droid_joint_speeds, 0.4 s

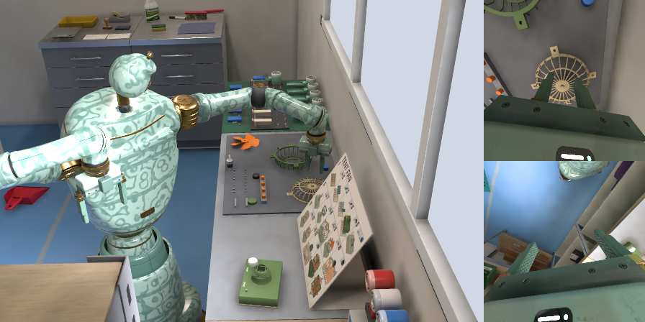R joints 147 61 -103 125 -101 123 -159, 379 -259 277, 0 0 -100, 0 100 0, 110. L joints 90 80 -76 88 123 -111 -23, 470 538 89, 0 0 -100, 91 41 0, 40. Torso joints 229. Base. Camera 1520 -798 1113, -63 59 -50, 69 72 -3

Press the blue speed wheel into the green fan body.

[0.00, 0.00, 0.00, 0.00, 0.00, 0.00, 0.00, 0.00, -0.17, 0.14, 0.03, -0.60, -0.06, 0.22, -0.23, 0.64, 0.000, 0.000, 0.000, 0.000]
